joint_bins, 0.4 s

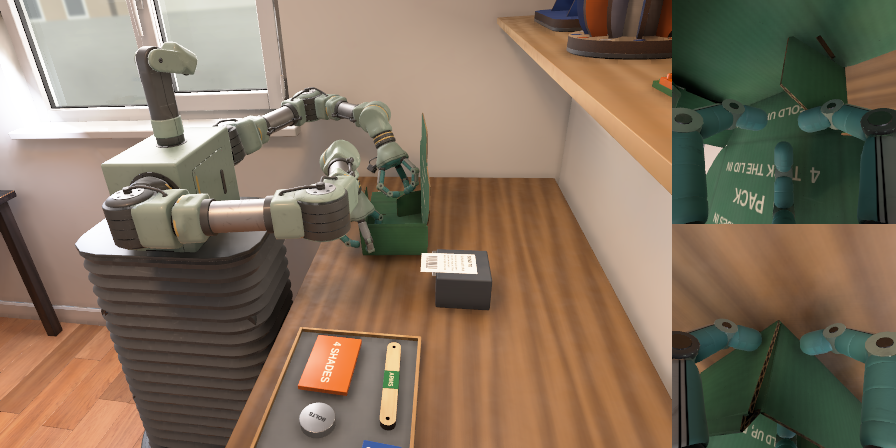R joints 91 1 -90 101 -138 112 130, 443 90 23, 22 0 -97, -39 92 -9, 43, tips 0 -30 133, 21 12 132, -27 20 135. L joints 102 67 -101 108 -96 62 106, 533 281 84, 39 -45 -81, 19 90 -40, 31, tips 0 22 131, 21 -12 133, -20 -12 133. Torso joints 244. Base. Camera 596 -934 622, -19 87 -46, 98 18 -7

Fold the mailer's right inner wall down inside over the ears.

126 130 127 133 126 128 131 0 128 142 120 110 118 115 147 116 115 128 128 128 128 128 128 128 71 128 129 128 128 128 128 128 128 128 128 128 128 128
